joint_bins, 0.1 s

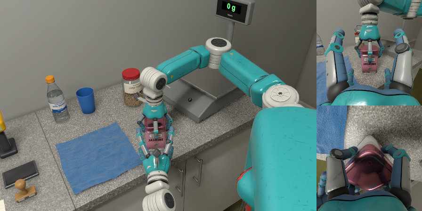R joints 79 72 -68 110 -83 88 39, 442 -292 77, 1 1 -100, -96 -29 -1, 68, tips 0 -41 123, 42 0 123, 0 40 123, -39 0 123. L joints 31 -3 -38 99 -117 28 -83, 412 -180 132, 27 -95 16, -72 -9 69, 126, tips 0 73 123, 73 0 123, 0 -73 123, -73 0 123. Torso joints 395. Camera 245 425 750, 20 -77 -60, -97 -23 -3

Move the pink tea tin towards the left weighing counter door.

128 128 128 128 128 128 128 141 128 127 128 129 128 128 128 129 128 127 128 128 131 125 126 121 131 124 124 255 128 128 128 128 128 128 128 128 128 128 128 128 128
